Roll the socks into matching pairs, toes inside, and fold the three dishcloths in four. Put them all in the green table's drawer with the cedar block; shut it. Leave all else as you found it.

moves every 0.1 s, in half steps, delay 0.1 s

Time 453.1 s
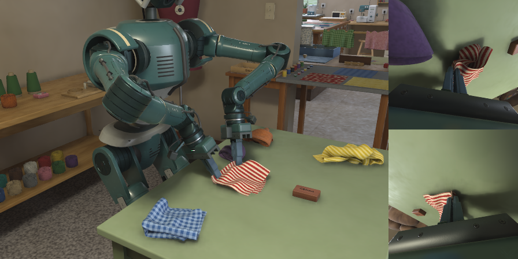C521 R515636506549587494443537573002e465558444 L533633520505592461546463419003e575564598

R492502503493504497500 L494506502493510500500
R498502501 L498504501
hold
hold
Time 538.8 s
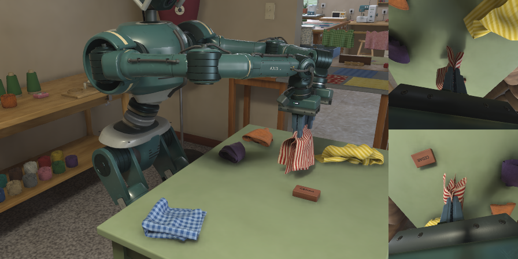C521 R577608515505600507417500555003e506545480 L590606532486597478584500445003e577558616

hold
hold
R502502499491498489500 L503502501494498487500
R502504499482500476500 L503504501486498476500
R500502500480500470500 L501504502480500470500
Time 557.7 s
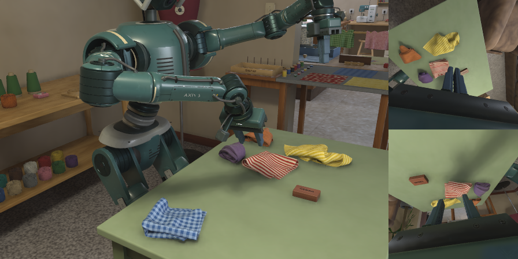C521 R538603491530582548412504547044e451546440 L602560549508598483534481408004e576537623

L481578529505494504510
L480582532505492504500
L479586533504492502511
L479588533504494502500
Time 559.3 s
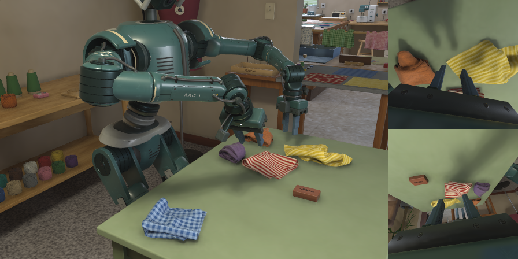C521 R538603491530582548412504547044e451545440 L587628572502600497552497415036e569561646

L493548507
L494544506
L496538505
L498528504
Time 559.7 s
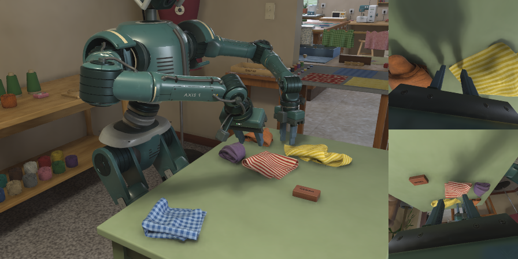C521 R538603491530582548412504547044e451545440 L586638573501600498553497415036e569564646

L498518504
hold
hold
hold
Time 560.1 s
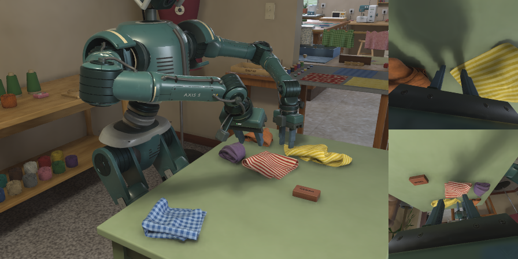C521 R538603491530582548412504547044e451545440 L586640574502600497553497415036e568565646

L500506500
L500508500
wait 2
L498508501501500502464
L498506501
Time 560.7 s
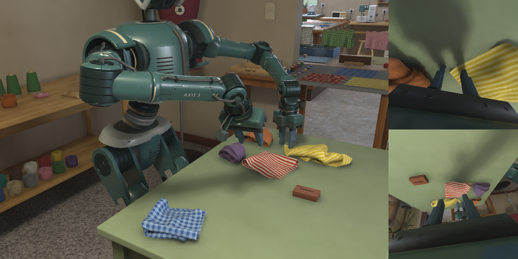C521 R538603491530582548412504547044e451545440 L586640574502600497553496415031e568565646

hold
hold
hold
hold
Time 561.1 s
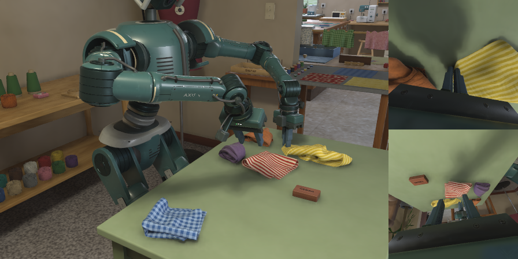C521 R538603491530582548412504547044e451545440 L586640573502600497553496415002e568565646

hold
hold
L502490499
L507474496
L512454490
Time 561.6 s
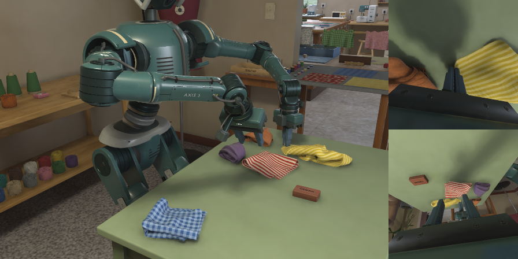C521 R538603491530582548412504547044e451545440 L586637573501600497553497415002e569564646

L513446487e509476492
L514440486
L514440486
L519436482499502498500
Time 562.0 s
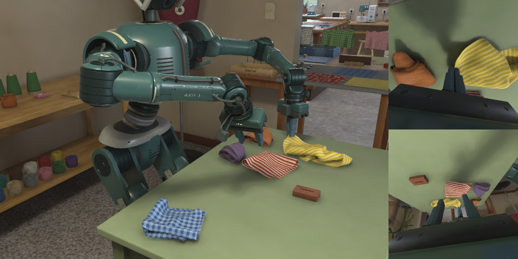C521 R538603491530582548412504547044e451546440 L589625570501600497553497415002e570560644

L523434477498504497500
L527432475498504497500
L530428473498504497500
L533424471496504498500
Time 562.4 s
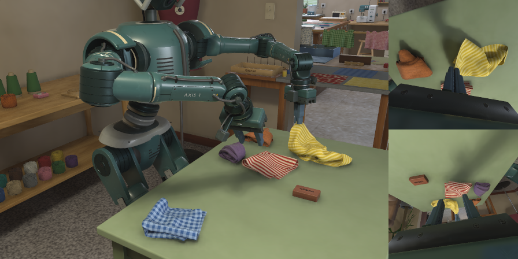C521 R538603491530582548412504547044e451546440 L594610565504600496550494414002e572556640

L533424471496506498500
L529424471496506498500
L526424473498504497500
L519426478498504497500
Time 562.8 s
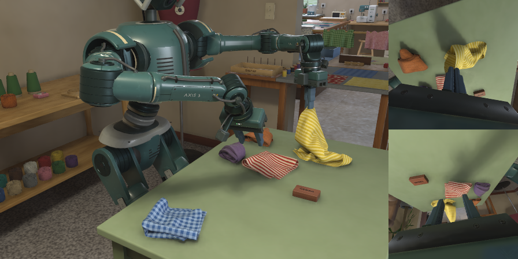C521 R538603491530582548412504547044e451546440 L601594560505600493547492412002e575551634

L511428483498506497500
L503430486496510498500
L497428488493514497500e499468496
L494426487492518498500
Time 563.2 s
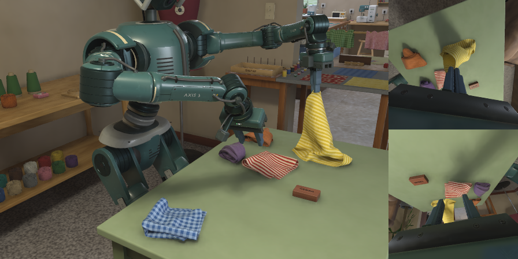C521 R538603491530582548412504547044e451546440 L602579556506599490540488409002e575545631

L492424488494518499500
L493424486494518499500
L492424484494518499500
L490428485493518500500
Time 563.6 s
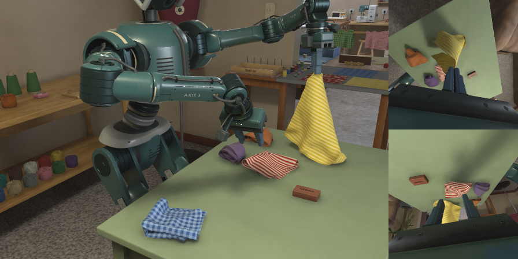C521 R538603491530582548412504547044e451546440 L600563554506599485528484405002e576539628

L489434483493518500500
R502498499504496499500 L489440483493518497500e496466486
R502496499509494496500 L488446482493518497500e493462490
R502496499512492497500 L487458480494516499500e495472489
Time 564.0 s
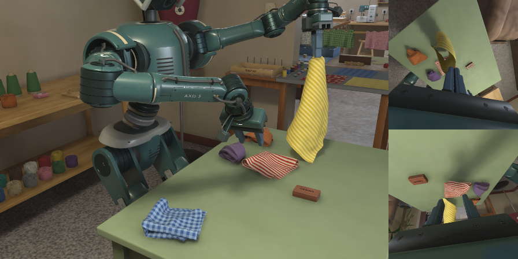C521 R538602491529581552411503545044e451547440 L597550550504598479515479403002e575532624

R503494498512492497500 L486468478493516500500e498484487
R507494496512492497500 L483478478493518500500
R506492494511492495500 L477484477494518502500
R507490493511492495500 L468486470494518502500
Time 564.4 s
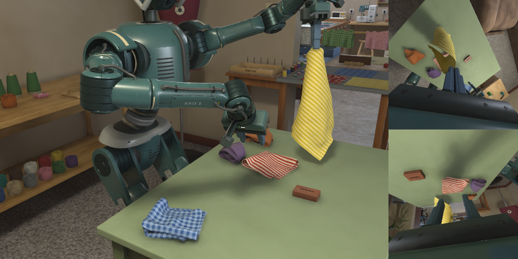C521 R539601490528575560408502540044e451550440 L593544546501597475503475403002e575529622

R507492493511492498500 L462488465495516503500
R507490493511492498500 L457490464497516502500
R507490493512492497500 L452490464497516502500
R508490490512492497500 L447490460495518503500
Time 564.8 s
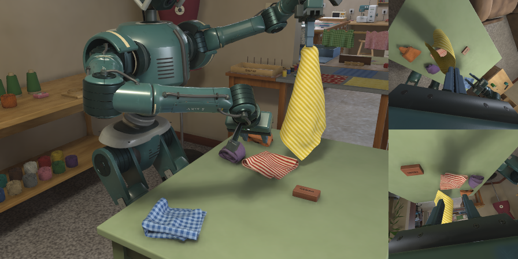C521 R541599489526569568406501535044e452553440 L585542538496596472492472404002e575528617

R508490490512492497500 L447490460495518503500
R507488493512492497500 L447492460494518502500
R507490493512492497500 L450492464494516502500
R507490493511492495500 L451494465495516503500
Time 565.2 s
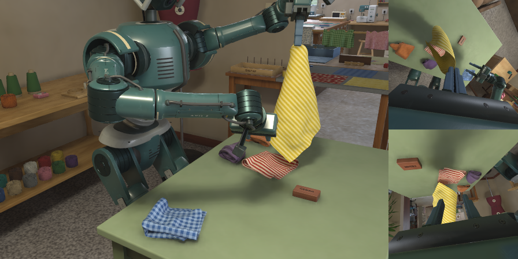C521 R542597487523562575404500529044e455555441 L574540530491595469481468407002e575528611

R506492494511492498500 L456494469495516503500
R504492495511492498500 L460494472495518503500
R502494496512492497500 L466496477494518502500
R501494497512492497500 L476498485496518501500
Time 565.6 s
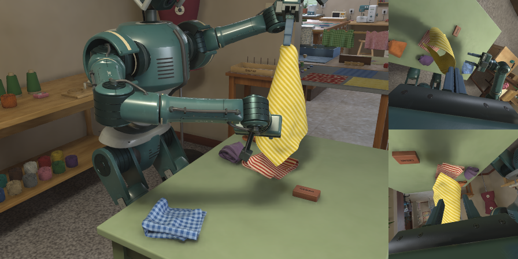C521 R543595486519555582403500523044e457558442 L565539524485593467470464412002e574528606

R502494499509492496500e512504504 L485498491497516502500
R502498499506494498500 L492498496
R500500500
hold
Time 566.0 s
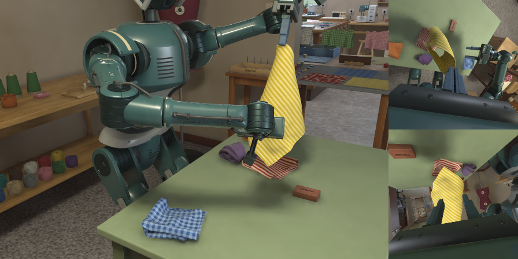C521 R543594486516550585402500519044e459559442 L563539523482593467464463414002e575528604

hold
hold
hold
hold
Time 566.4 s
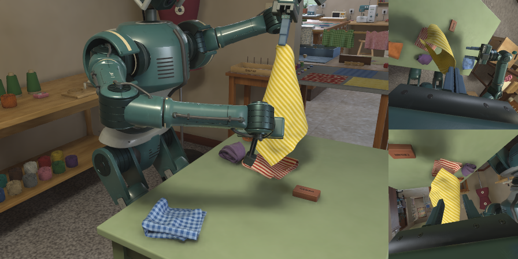C521 R543594486516550585402500519044e459559442 L563539523482593467464463414002e575528604

hold
hold
hold
hold
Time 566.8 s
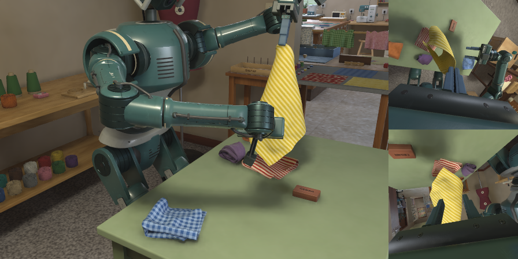C521 R543594486516550585402500519044e459559442 L563539523482593467464463414002e575528604

hold
hold
hold
hold
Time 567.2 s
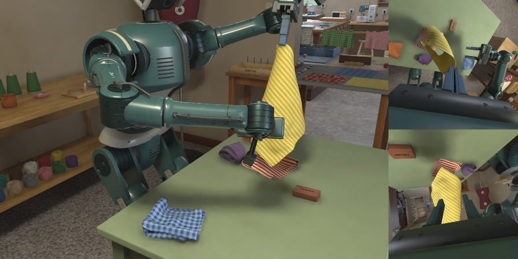C521 R543594486516550585402500519044e459559442 L563539523482593467464463414002e575528604

hold
hold
hold
hold
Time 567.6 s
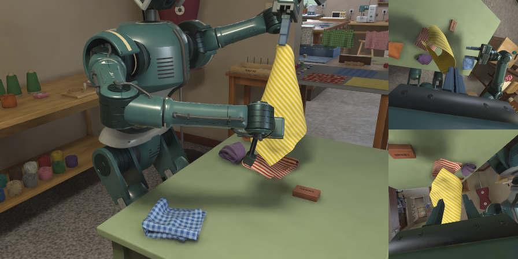C521 R543594486516550585402500519044e459559442 L563539523482593467464463414002e575528604

hold
hold
hold
hold
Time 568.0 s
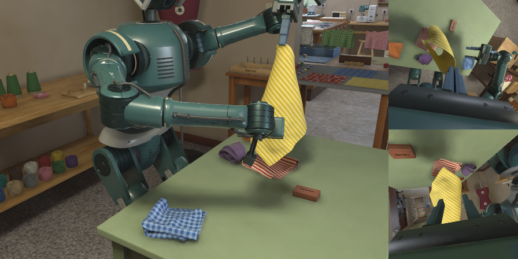C521 R543594486516550585402500519044e459559442 L563539523482593467464463414002e575528604

hold
hold
hold
hold
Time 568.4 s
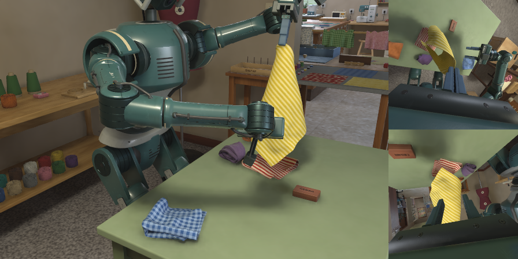C521 R543594486516550585402500519044e459559442 L563539523482593467464463414002e575528604

hold
hold
hold
hold
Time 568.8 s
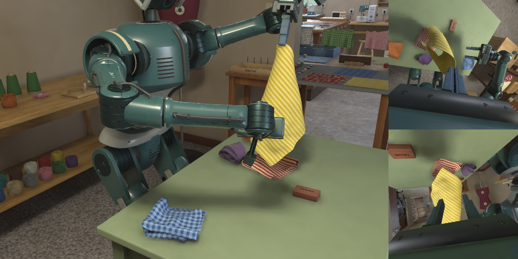C521 R543594486516550585402500519044e459559442 L563539523482593467464463414002e575528604

hold
hold
hold
hold
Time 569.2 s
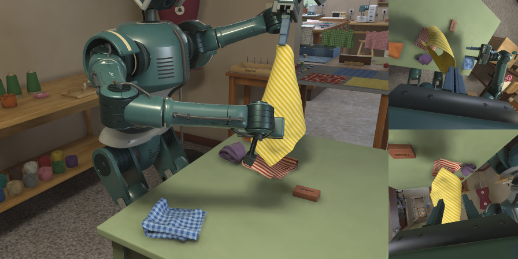C521 R543594486516550585402500519044e459559442 L563539523482593467464463414002e575528604

hold
hold
hold
hold
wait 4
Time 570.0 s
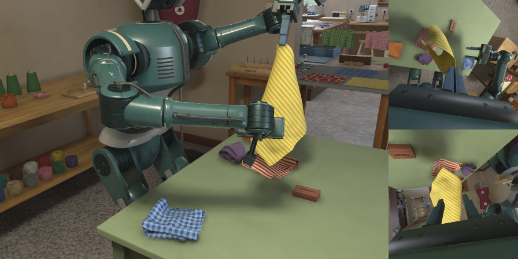C521 R543594486516550585402500519044e459559442 L563539523482593467464463414002e575528604

hold
hold
hold
R502500503500514500500 L505500497500490500500
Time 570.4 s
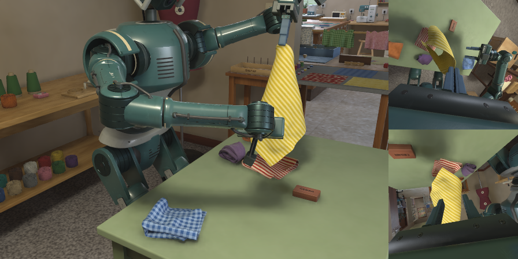C521 R543594486516550585402500519044e459559442 L563539523482593467464463414002e575528604

R502498506500528500500 L511500491500476500500
R499498506500534500500 L513500487500470500500
R499496506500532500500 L513500487499470498500
R500498507499532503500 L516500487499470498500
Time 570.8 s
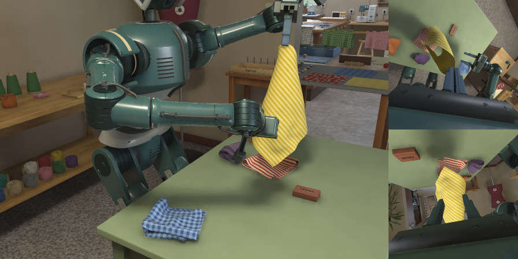C521 R543594487534550579408500540044e450558440 L565539520489593464481463409002e574527604

R498498508499534503503e457482493 L517500486500468500500
R496498508498534501500 L519502485500468500500
R494498509500532500500 L519502482500470500500
R495498511500532500500 L519500482500470500500
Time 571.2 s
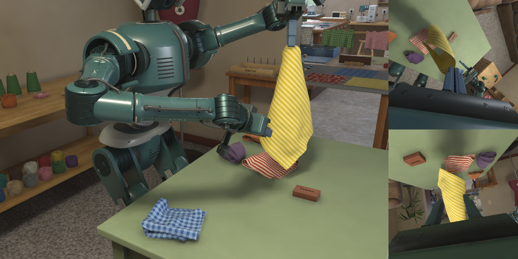C521 R543594489552552568421500561047e441555439 L569539517497593463502463407002e573525603

R495498511501532502500 L519500482500470500500
R497496509500532500500 L521500481499470498500
R497498509498532501500 L524502482500470500500
R497498509499530503500 L521502481500470500500
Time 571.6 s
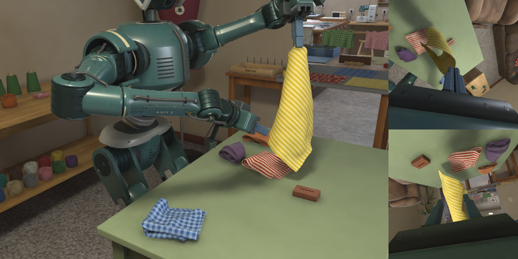C521 R542593491566552553437500578047e435550439 L574539513505593463522463410002e572523600

R499498510501530502500e504442502 L521500481500472500500
R499498510501526502500e509448503 L519500485500476500500
R498498511501520502500e509472503 L516500487500478500500
R498502508501518502500 L514500488499480498500
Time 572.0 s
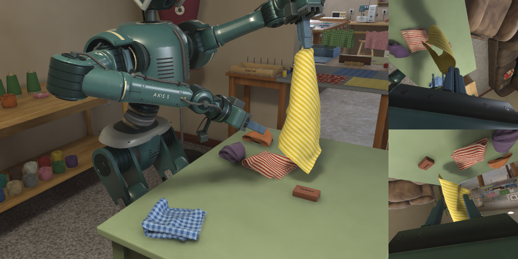C521 R542593493575553540453500588047e436541439 L578539510512593464538463416002e571521597

R502502506501522502500 L514502486500480500500
R504502502499528503500 L521502484500476500500
R508502502498532501500 L522502483500470500500
R513502506499534498500 L522500483500468500500
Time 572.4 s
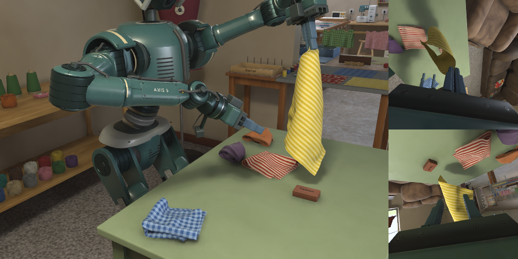C521 R543593494581554525471500596047e437550439 L581540507518593467553463424002e570520593

R517502508499534496500 L522500483502470499500
R520504513499534496500 L521500481500470500500
R525504517499532496500 L521502484499470498500
R529504519499532498500e582526515 L519502485499470498500
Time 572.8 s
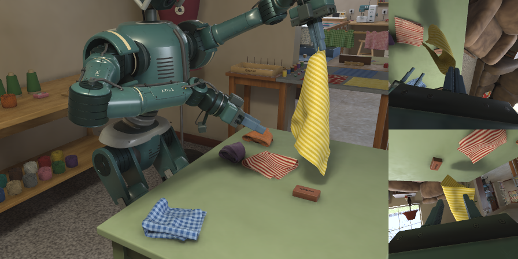C521 R547593497586551504495501600047e448558440 L586540503525593472568463437002e567518588

R532506522499534498500e594522522 L519500485500470500500
R534508523498534497500 L517500486500470500500
R533508524498532497500 L517500489500470500500
R533506524498532497500 L515500490500470500500
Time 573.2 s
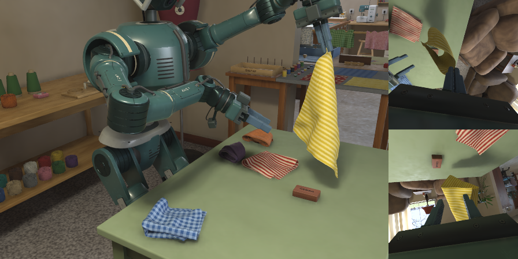C521 R554594501586549483519502598047e468564446 L590540500530593478580463454002e564517581

R533506524499534496500 L513500491500470500500
R532506522499534496500 L512500492500470500500
R529506522499534498500e577510559 L510500493502470499500
R527506518499532498500e569504560 L508502494502470499500
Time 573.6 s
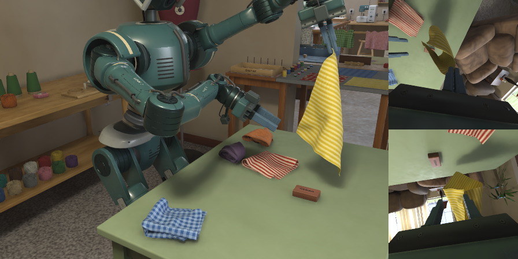C521 R561595506580546462542501591047e485569458 L592540499534593486589463472002e560516575

R523504516498532497500e560508561 L505500497499470498500
R518506512499532496500e549516559 L504500499499468498500
R513502508499532496500e540514553 L503500501500476500500
R507502503498532497500e535510549
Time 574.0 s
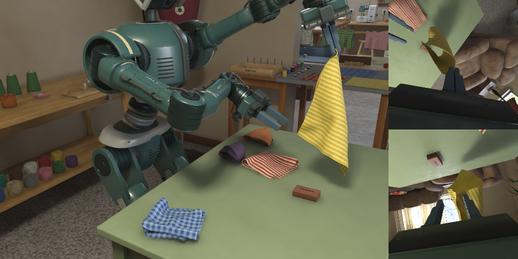C521 R565596509570543444562500578047e496571471 L593540498537593493592462491002e557516571

R501502502499526498500 L500500500500498500500
hold
hold
hold
